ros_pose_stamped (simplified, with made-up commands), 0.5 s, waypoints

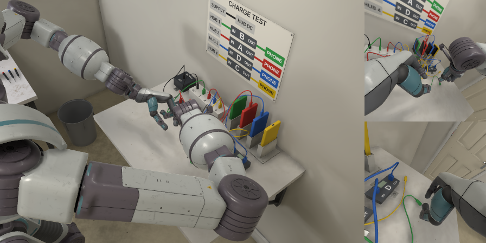R 586 -189 857, 1 -1 -100, -1 -100 1, 7, tips 25 38 133, 26 78 135, 9 54 93. L 552 23 954, -14 -82 -55, -99 14 4, 10, tips 21 -37 153, 23 -79 155, 8 -55 93. Base. Camera 73 -696 1882, 41 55 -73, 80 -60 0
right_pose: {position: {x: 0.5865, y: -0.1892, z: 0.8570}, orientation: {x: 1.000, y: -0.003, z: 0.005, w: 0.003}}
right_gripper: {position: 0.0072}
right_thumb: {thumb_x: 0.0246, thumb_y: 0.0384, thumb_z: 0.1329}
right_index: {index_x: 0.0264, index_y: 0.0781, index_z: 0.1351}
right_middle: {middle_x: 0.0087, middle_y: 0.0540, middle_z: 0.0930}
left_pose: {position: {x: 0.5520, y: 0.0233, z: 0.9545}, orientation: {x: 0.586, y: -0.656, z: 0.297, w: 0.371}}
left_gripper: {position: 0.0100}
left_thumb: {thumb_x: 0.0214, thumb_y: -0.0365, thumb_z: 0.1532}
left_index: {index_x: 0.0235, index_y: -0.0791, index_z: 0.1552}
left_middle: {middle_x: 0.0084, middle_y: -0.0548, middle_z: 0.0932}
base: {forward: 0.0000, left: 0.0000, turn_left: 0.000}

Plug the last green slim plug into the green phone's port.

right_pose: {position: {x: 0.5855, y: -0.2030, z: 0.8486}, orientation: {x: 0.988, y: -0.154, z: 0.003, w: 0.006}}
right_gripper: {position: 0.0069}
right_thumb: {thumb_x: 0.0246, thumb_y: 0.0386, thumb_z: 0.1329}
right_index: {index_x: 0.0266, index_y: 0.0787, index_z: 0.1349}
right_middle: {middle_x: 0.0087, middle_y: 0.0539, middle_z: 0.0930}
left_pose: {position: {x: 0.5517, y: 0.0233, z: 0.9537}, orientation: {x: 0.586, y: -0.656, z: 0.297, w: 0.371}}
left_gripper: {position: 0.0101}
left_thumb: {thumb_x: 0.0216, thumb_y: -0.0362, thumb_z: 0.1539}
left_index: {index_x: 0.0234, index_y: -0.0789, index_z: 0.1552}
left_middle: {middle_x: 0.0084, middle_y: -0.0547, middle_z: 0.0932}
base: {forward: 0.0000, left: 0.0001, turn_left: 0.000}
